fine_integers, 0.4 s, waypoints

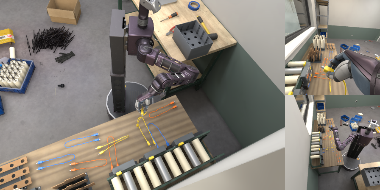R 56 -553 1216, 0 -57 -82, -100 -1 0, 10, tips 13 29 104, 20 51 105, 6 51 105, -9 36 47, -18 35 42. Base. Camera -24 -1020 2232, 7 48 -87, 100 0 8
5577,-55307,121615,18792,-18697,5906,976,1325,2859,10435,2012,5107,10472,557,5084,10499,-857,3563,4689,-1821,3518,4244,0,0,0

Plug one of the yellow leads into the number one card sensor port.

5407,-55086,121655,18795,-18700,5904,0,1588,4805,9709,1834,4198,10100,492,4136,10107,-886,3503,4746,-1788,3519,4235,21,-5,-1
